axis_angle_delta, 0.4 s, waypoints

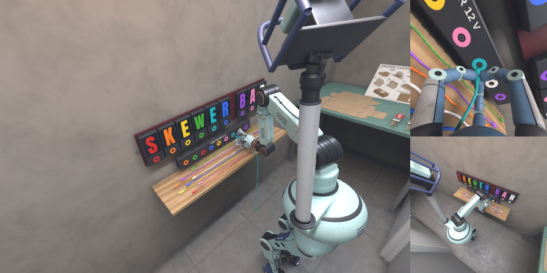R 541 -112 868, 99 0 -11, 5 -87 49, 6, tips 0 -14 132, 8 5 133, -8 6 132. Base. Camera -244 711 1661, 68 -47 -56, -62 -78 -10

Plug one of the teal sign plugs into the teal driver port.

position: 0.0 0.0 0.0; gripper: 2.3; thumb: 0.0 2.5 -2.2; index: -2.9 -1.7 -3.7; middle: 2.9 -1.8 -3.6
base: 0.0 0.0 0.0
